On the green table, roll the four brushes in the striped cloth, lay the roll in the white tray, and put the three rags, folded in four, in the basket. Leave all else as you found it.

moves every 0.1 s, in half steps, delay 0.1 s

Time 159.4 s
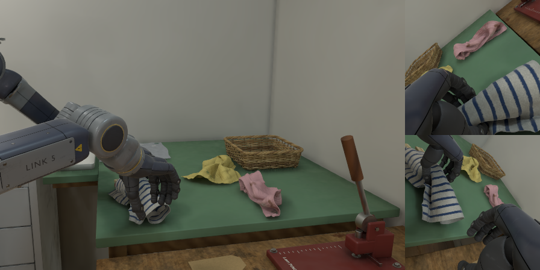C512 R476573426509598519542479588039t514520624i521574626m504574626r488575622l473577609e421540328 L466581474529595510411530466035t516478625i521432625m504423627r488428621l472432609e398560530

L506488504512508468500t499497499
L506488504510506470500e492492516
L504492502506504482500
Lt499496500
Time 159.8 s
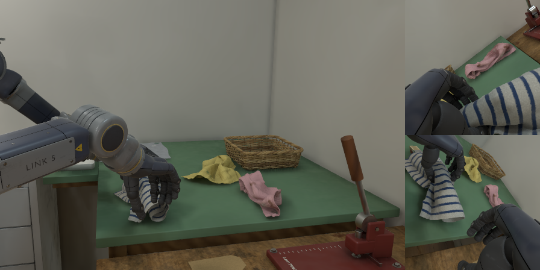C512 R476573426509598519542479588039t514520624i521574626m504574626r488575622l473577609e421540328 L469579475546587515417549473037t516480624i521430625m503425627r488428621l472433609e396559533

L498500500500500498500t499497500
hold
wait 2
Li500499501
L498500500500500502500
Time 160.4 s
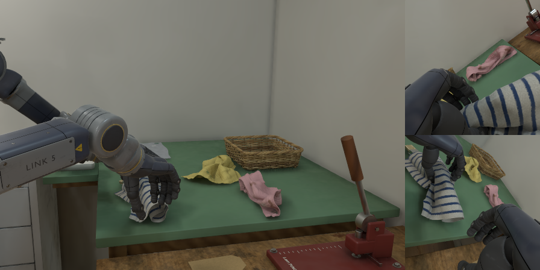C512 R476573426509598519542479588039t514520624i521574626m504574626r488575622l473577609e421540328 L469579475548587515418550473038t516481625i521430625m503426627r488428621l472433609e396559533

L500504502498500512500
L500508502494502522500
L502510502492502528500
L502512502492502530500
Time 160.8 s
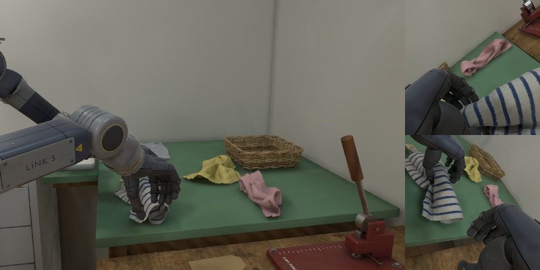C512 R476573426509598519542479588039t514520624i521574626m504574626r488575622l473577609e421540328 L469581475535593511411537472038t515481625i521429626m503426627r488428621l472433609e397559533

L502512502492502530500e514492498
L502512502492500528500e516490498
L500512502492500522500
L500512500494502518500
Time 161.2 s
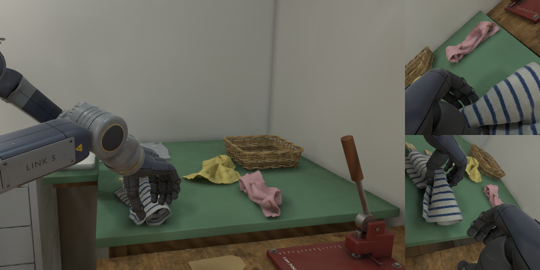C512 R476573426509598519542479588039t514520624i521574626m504574626r488575622l473577609e421540328 L469584475517598506406518471038t515481625i521429626m503426627r488428621l472433609e399558532

L500512502496504514500
L500514502496504514500
L500514502496502514500
L500512502496502514500
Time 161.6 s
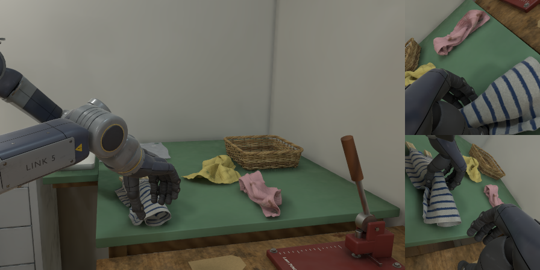C512 R476573426509598519542479588039t514520624i521574626m504574626r488575622l473577609e421540328 L469587475505600502404505473038t515481625i521429626m503426627r488428621l472433609e400558532

L500508502
hold
hold
hold
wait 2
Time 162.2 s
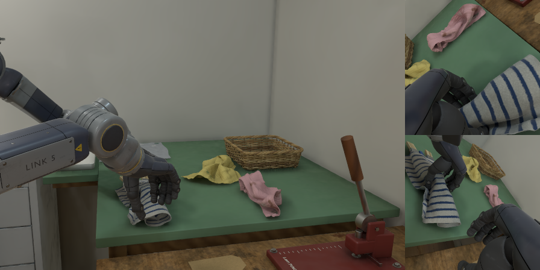C512 R476573426509598519542479588039t514520624i521574626m504574626r488575622l473577609e421540328 L469589475501600500403501474039t515481625i521429626m503426626r488428621l472433609e400557531

Lm501504499r499499500
L496500500t500499499i500497499m501501499r499497500l500495501
Lt500503500i500493500m501497499r500494500l500489500
L498500500t500504500i500492500m500495499r500493500l500487500
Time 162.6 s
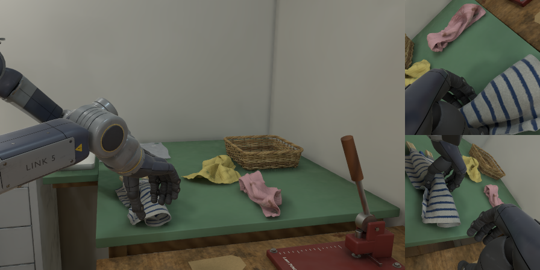C512 R476573426509598519542479588039t514520624i521574626m504574626r488575622l473577609e421540328 L469589475501600500404501474040t516482625i521428625m504425626r487426621l472430610e400557531

Lt499504500m500495500
Ll500495500
Lm500499500
hold
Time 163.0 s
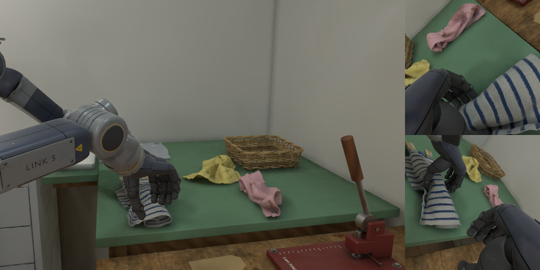C512 R476573426509598519542479588039t514520624i521574626m504574626r488575622l473577609e421540328 L469589475500600500403500474050t515486625i521421626m504420626r487420621l472418609e400557531

hold
L498498500
L498492500t500503500i500497500m500497500r500497500l500497500
L498480500
L498472500
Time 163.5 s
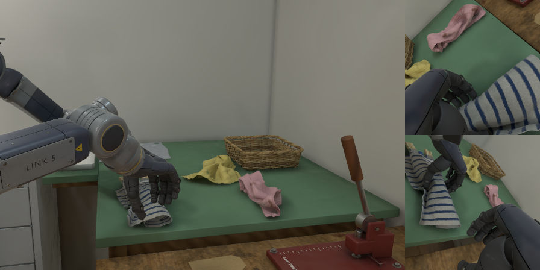C512 R476573426509598519542479588039t514520624i521574626m504574626r488575622l473577609e421540328 L469588475500600500403500474053t515487625i521419626m504419625r487419621l472416609e401557531

L498470500e514484504
L498470502e514482506
L498470502
L494470512500504502500t500494500i500505500m500505500r500505500l500504500
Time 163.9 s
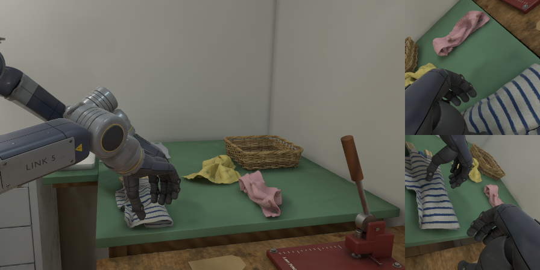C512 R476573426509598519542479588039t514520624i521574626m504574626r488575622l473577609e421540328 L469581475501600500404501474056t515489625i521418626m504418625r487417621l472415609e403554532

L488466538500514502500
L484462562500520500500i500505500m500505500r500505500l500504500
L482460572500522498500t501500500i500501500m500501500r500504500l500504500e446486558
L480468574500524500500t501492499i500505500m500502500r500506500l500507500e436488558
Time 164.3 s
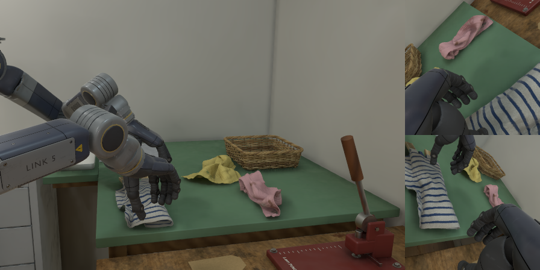C512 R476573426509598519542479588039t514520624i521574626m504574626r488575622l473577609e421540328 L466573486500600500401500486045t515483625i521423626m504423625r487423622l472420609e396551541

L478484580498528500500t500499500i500502500r500501500l501500500e420496548
L478498584498530498500t500496500i500506500m500505500r500505500l500504500e406504542
L476504584500530498500t499497500i500506500m500505500r500505500l500504500e406504532
L476504584500530498500t500496500m500505500l500503500e414500524
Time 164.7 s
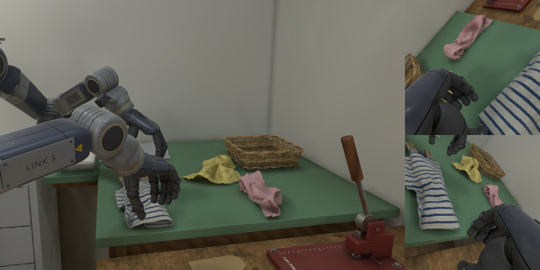C512 R476573427509598519542479588039t514520624i521574626m504574626r488575622l473577609e421540328 L461571504501600499400501508036t515479624i521429626m504427625r487429622l472425610e377551550

L478502586500530498500t500496500i500506500m500505500r500505500l500504500
L478502586500532498500t500496500i500506500m500505500r500505500l500504500
L478504586500532498500t500496500i500506500m500505500r500505500
L476504584500532498500t500496500i500506500m500505500r500505500l500505500
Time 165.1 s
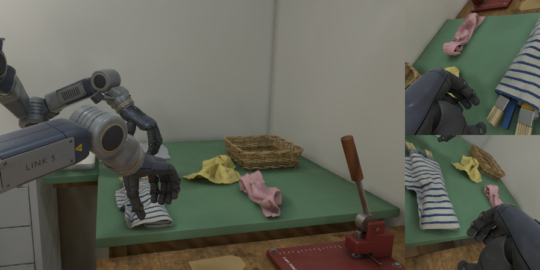C512 R476573427509598519542479588039t514520624i521574626m504574626r488575622l473577609e421540328 L457572520502600499404503528026t515475624i521435626m504432625r487434622l472429610e365550552

L476502584500532498500t500496500i500506500m500505500r500505500l500505500
L476502584500530498500t500495500i500506500m500505500r500505500l500506500e478486508
L478504584500530496500t500495500i500506500m500505500r500505500l500506500e486482510
L482502572500526498500t500495500i500506500m500505500r500505500l500506500
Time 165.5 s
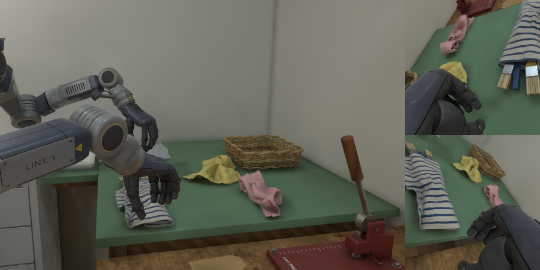C512 R476573427509598519542479588039t514520624i521574626m504574626r488575622l473577609e421540328 L451573541504600497414505552013t515469624i521443626m504439625r487441622l472437610e356548554

L490500538500516498500t500495500i500506500m500505500r500505500l500506500
Lt500495500m500505500r500505500l501506500
Lt500495500m500505500r500505500l501506500
Lt500495500m500505500l500505499
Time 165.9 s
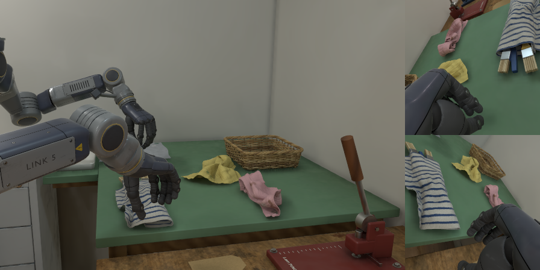C512 R476573427509598519542479588039t514520624i521574626m504574626r488575622l473577609e421540328 L450573546505600497418506558001t515463625i521449626m504446626r487447622l473444610e356547554

Lt500495500m500504500
Lt500495499i500501499m500501499
L498500498t501484494i499509496m500505498
Lt503472486i498516492m501508496
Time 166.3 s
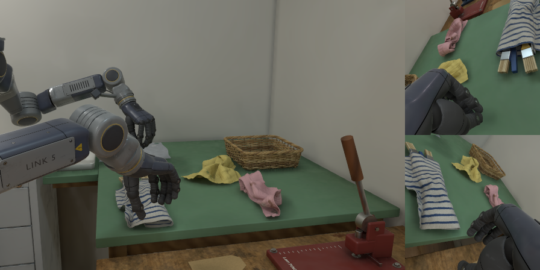C512 R476573427509598519542479588039t514520624i521574626m504574626r488575622l473577609e421540328 L450573546505600497418506557000t515459624i521449626m504449625r487449622l472447609e356547554

Lt503474487i498515493
Lt503484493i498510495m500504498
Lt501495498i499505498m499501500
Lt500501500i500502499m499499500
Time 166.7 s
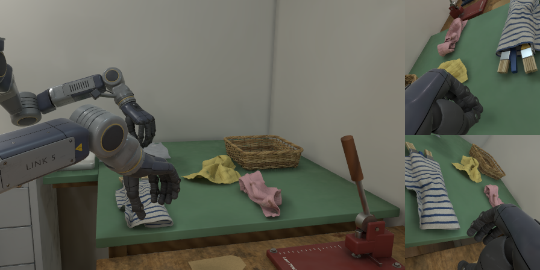C512 R476573427509598519542479588039t514520624i521574626m504574626r488575622l473577609e421540328 L450573546505600497418506557000t514455623i521448625m504451625r487449622l472447609e356547554

L498502490500492500500t500506501i501498501m500495501r500496500l500496501
L496508480502482502500t500515501i501487501m499485501r500488501l499487502
L496512474502478502500t500522501i501480501m499480502r500478500l499483501
L496512474502476500500t500520500i499480499m500480500r500482500l501482500
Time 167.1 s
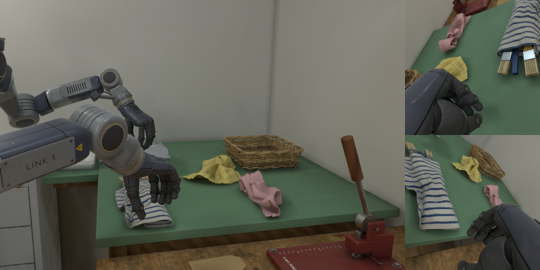C512 R476573427509598519542479588039t514520624i521574626m504574626r488575622l473577609e421540328 L450575543504600498414504550008t514465624i523442627m503441626r487441622l471439610e355548553

L496512474502476500500r500489499l501489499
L496512474500478502500t500505500r500495500l501493499
L496512476500478502500
L496514476502478502500t501500501e492512490
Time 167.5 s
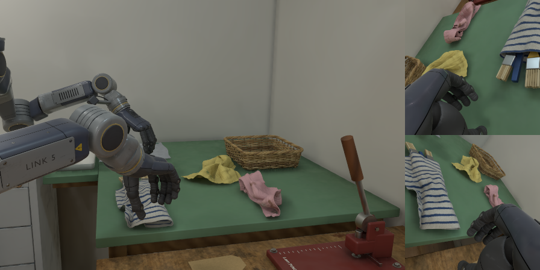C512 R476573427509598519542479588039t514520624i521574626m504574626r488575622l473577609e421540328 L450577538503600499406503535041t514481624i521425625m504425625r487426622l472424609e352552550

L496512476502476500500i500501500e494512490
L496512474502476500500e496514488
L496512474502478500500
L498512474500478500500t500502500i500498500m500498500r500498500l500497500
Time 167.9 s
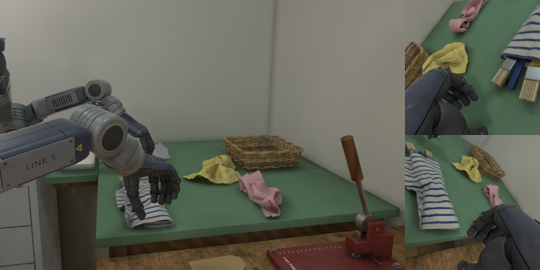C512 R476573427509598519542479588039t514520624i521574626m504574626r488575622l473577609e421540328 L449580532503600501402502517040t515481625i521426625m504425625r487425622l472424609e350555548

L498514478500480502500t500507500i500493500m500494500r500493500l500493500
L500516480500482502500
L502518480500482500500
L502520480500484500500
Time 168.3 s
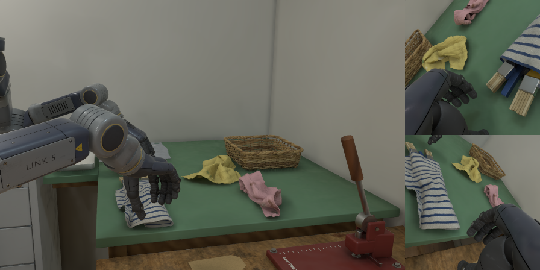C512 R476573427509598519542479588039t514520624i521574626m504574626r488575622l473577609e421540328 L450585527502600501400502500052t515487625i521420625m504419625r487419622l472417609e351561543

L500518482502484500500
L500518482502482500500
L502518482500482500500
L502518482500484500500
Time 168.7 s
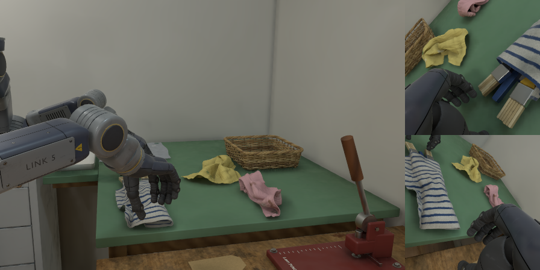C512 R476573427509598519542479588039t514520624i521574626m504574626r488575622l473577609e421540328 L450589523501600502401501487053t515488625i521419625m504419625r487418622l472417609e353565539

L502512484500490500500e506510490
L500506488e504504498
L500502490e504502500
L500502490t500496500i500503500m500503500r500503500l500502500e504504498
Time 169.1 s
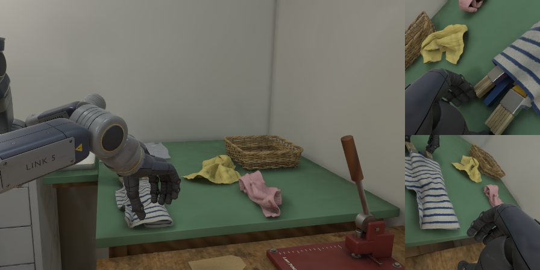C512 R476573427509598519542479588039t514520624i521574626m504574626r488575622l473577609e421540328 L451591521501600502402501483053t515488625i521419625m504419625r487418622l472417609e353567537

L502502488t500491499m500502500r500504500l500504500e506502498
L502500486t500497500i500502500r500502500l500501500e508502498
L504498484t500492499i500504500m500503500r500502500l500502500e510504498
L504498482t500502500i500502500m500502500e512504498
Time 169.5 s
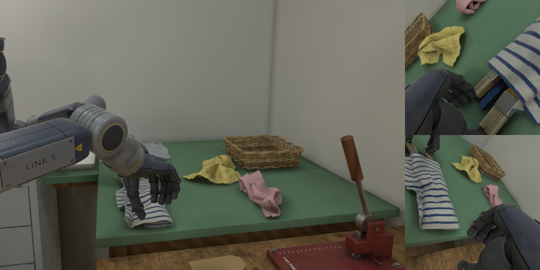C512 R476573427509598519542479588039t514520624i521574626m504574626r488575622l473577609e421540328 L451591518501600502401501483045t515482624i521422625m504421626r487421622l472419609e355567537

L502498484i500501500e512504498
L502498484e512502498
L504500482e512502498
L504500482e512502498
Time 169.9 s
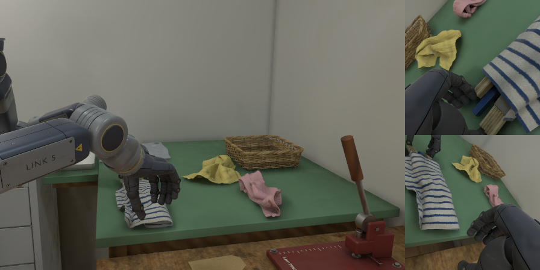C512 R476573427509598519542479588039t514520624i521574626m504574626r488575622l473577609e421540328 L453591515501600502401501483045t515483624i521423625m504423625r487422622l472421609e357568536

L504500484e512504498
L502498484e512502498
L500498488e508502498
Le504500500
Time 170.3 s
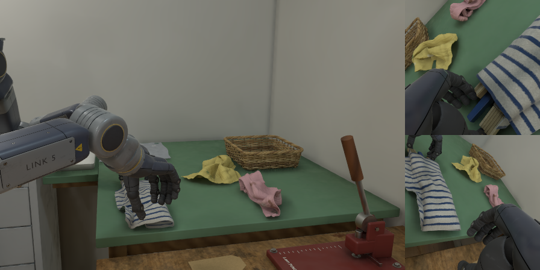C512 R476573427509598519542479588039t514520624i521574626m504574626r488575622l473577609e421540328 L454591511501600502401501483045t515483624i521423625m504423625r487422622l472421609e360568536

hold
hold
R500508520496512504500t501502500i500498500m500498500r500498500l500498500
R500516540492526506500
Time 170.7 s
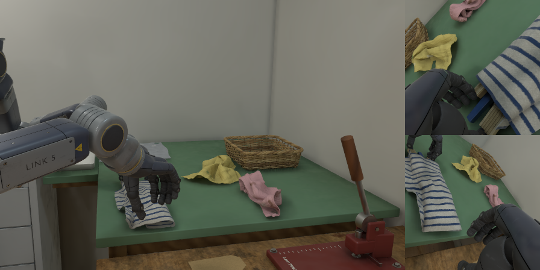C512 R476573427509598518543480588039t514520624i521574626m504574626r488575622l473577609e421540328 L454591511501600502401501483045t515483624i521423625m504423625r487422622l472421609e360568536

R500520548492532508500
R500518548492532508500
R500516546492532506500
R502518546490534506500
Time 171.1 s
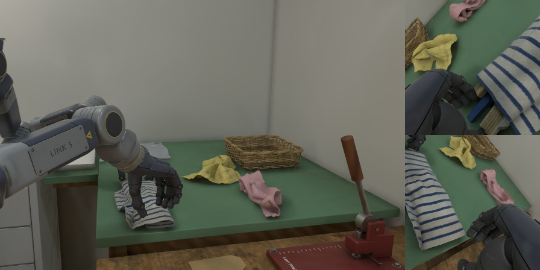C512 R476578437506599510563488577035t515521624i521572626m504572626r488573622l473575609e431543336 L454591511501600502401501483045t515483624i521423625m504423625r487422622l472421609e360568536

R502518546490534506500e556514568
R502518544492530506500
R500522530494522504500
R500526516496514504500
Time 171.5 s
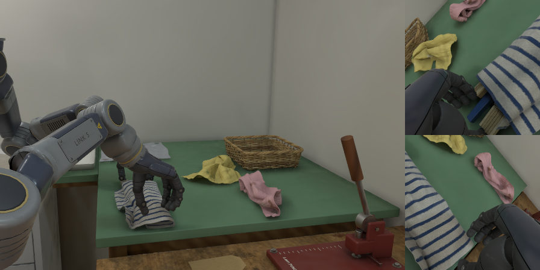C512 R476582446503600502579496561035t515521624i521572626m504572626r488573622l473575609e441546351 L454591511501600502401501483045t515483624i521423625m504423625r487422622l472421609e360568536

R500526508498510504500
R500524506498508504500
R498518504500506502500
R498510502500502500500
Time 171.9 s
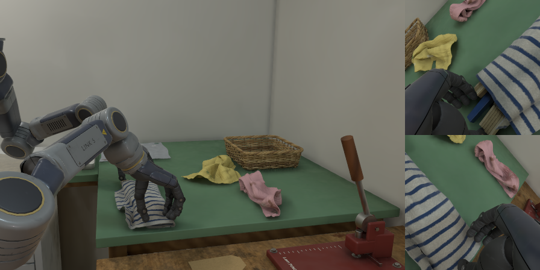C512 R476588448500600500584500555035t515521624i521572626m504572626r488573622l473575609e443549356 L454591511501600502401501483045t515483624i521423625m504423625r487422622l472421609e360568536

R498506500
R498506498
R500508498
R500506498
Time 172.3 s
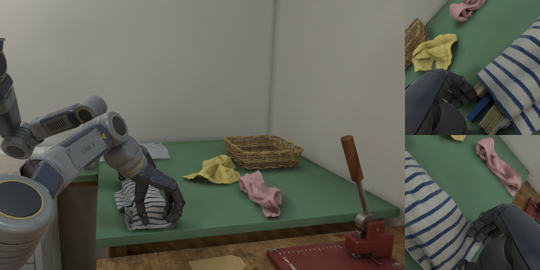C512 R476590448500600500584500554035t515521624i521572626m504572626r488573622l473575609e442551356 L454591511501600502401501483045t515483624i521423625m504423625r487422622l472421609e360568536

R498504500
hold
hold
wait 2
L502500494500496498500t500499500i500501500m500501500r500505500l500505500
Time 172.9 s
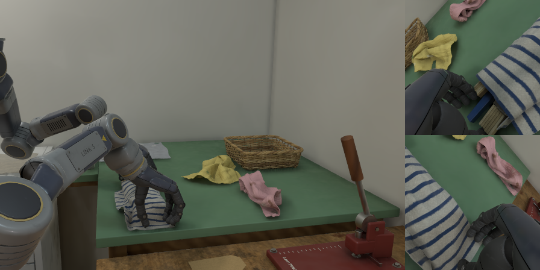C512 R476591448500600500584500554035t515521624i521572626m504572626r488573622l473575609e442551356 L454591511501600502401501483045t515483624i521423625m504423625r487422622l472421609e360568536

L504498490500492498500t501489499i500506499m500503499
L504498488500492500500t502476495i499513498m501507498
L504498490500492500500t503464488i499519495m501511497
L502500490500492500500t503470489i499517496m500511498
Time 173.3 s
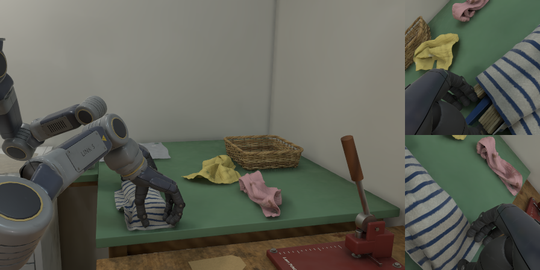C512 R476590448500600500584500554035t515521624i521572626m504572626r488573622l473575609e442551356 L455591509501600502402502478022t516468622i521432624m504428624r487427622l472425609e363570534

L502498490500494500500t499514504i501495502m500499502r500501500l500501500
L502498488500494500500t499521506i501496502
L502498486500492500500t499524505i501495501m500495502
L502498486500492500500t500510501i500498500
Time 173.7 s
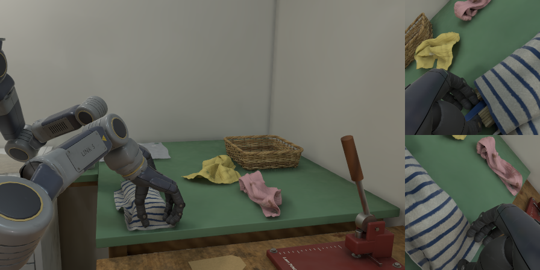C512 R476590448500600500584500554035t515521624i521572626m504572626r488573622l473575609e442551356 L456591507501600502404502473024t515470623i521431625m504431625r487428622l472426609e365570533

L502498486500492500500t500501500
L504498486500492500500t500496500
L502498486500494500500
L500498490500496500500
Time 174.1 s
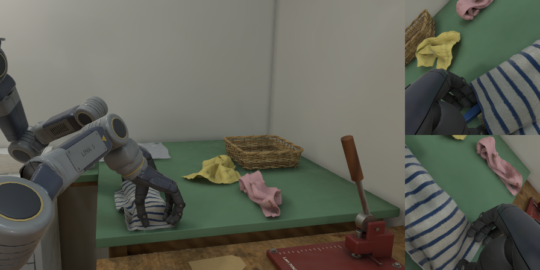C512 R476590448500600500584500554035t515521624i521572626m504572626r488573622l473575609e442551356 L457591504501600502405501467035t515479625i521429625m504429626r487428622l472426609e368571531

hold
hold
L498500500
hold
L500500496494500498500
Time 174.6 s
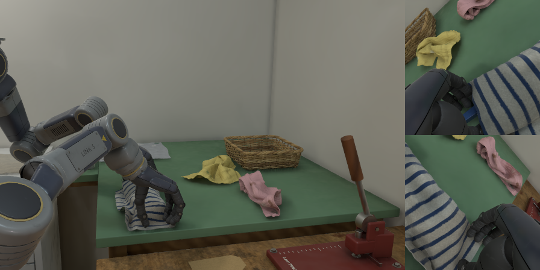C512 R476590448500600500584500554035t515521624i521572626m504572626r488573622l473575609e442551356 L457591503501600502406501466033t515477625i521429625m504429626r487428622l472426609e370571531

L500498492488500494500
L500498492486500494500
L500498494486500494500
L496498504494500498500e488498504
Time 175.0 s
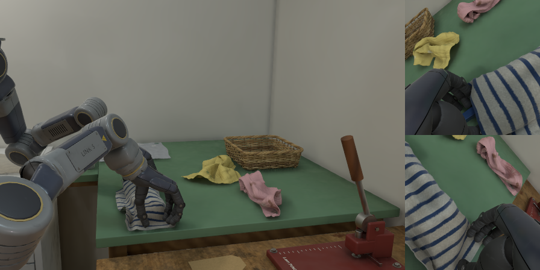C512 R476590448500600500584500554035t515521624i521572626m504572626r488573622l473575609e442551356 L457591502504600494406502466033t514477625i521429625m504429626r487428622l472426609e367573529

L492498518502500500500
L490498526506500502500
L488498528506500502500
L488498530506500502500
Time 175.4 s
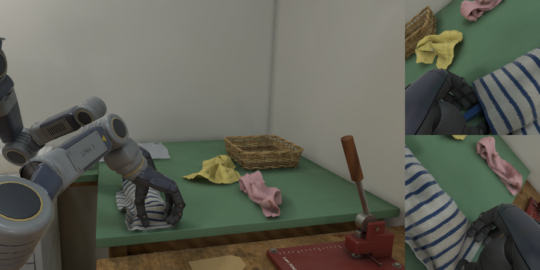C512 R476590448500600500584500554035t515521624i521572626m504572626r488573622l473575609e442551356 L456590506504600494406502466033t515477625i521429625m504429626r487428622l472426609e364572530

L486498534506500502500
L486500536506500502500
L486500538
L484498538504500502500
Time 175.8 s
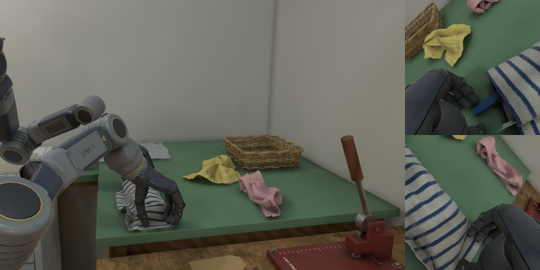C512 R476590448500600500584500554035t515521624i521572626m504572626r488573622l473575609e442551356 L453590513503600498406502466033t515477625i521429625m504429626r487428622l472426609e360571531

L484498536504500502500t500495500i500504500m500505500r500505500l500504500e482492514
L490500522t500494500i500505500r500506500l500505500e488492510
L494502510502500500500t500494500i500505500m500506500r500506500l501505500
L494502506t500494500i500505500m500506500r500506500l501505500
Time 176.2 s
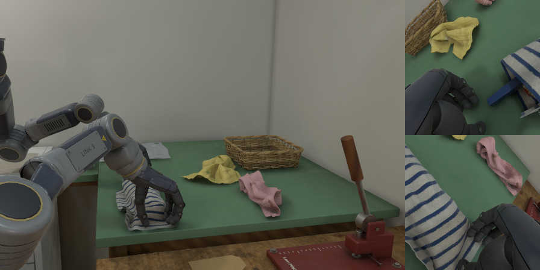C512 R476590448500600500584500554035t515521624i521572626m504572626r488573622l473575609e442551356 L451591520502600501406502466023t515472625i521433625m504434626r487434622l472431609e356570533

L494502504t500495500i500505500m500506500r500506500l500505500
L496500502t500495500i500505500m500506500r500506500l500505500
Lt500495500i500505500m500506500r500506500l500505500
L498498500t500495500i500505500m500506500r500506500l500505500
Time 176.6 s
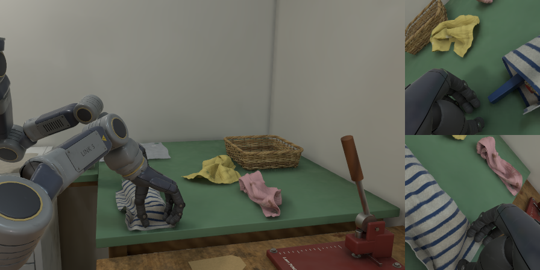C512 R476590448500600500584500554035t515521624i521572626m504572626r488573622l473575609e442551356 L450591521502600501406502466012t515467625i521439625m504440626r487440622l472436609e355570533

Lt500494500i500505500m500506500r500506500l500505500
Lt500494500i500505500m500506500r500506499l500505500
Lt500494500i500505500l500505500
L500498496i500506500l500505500
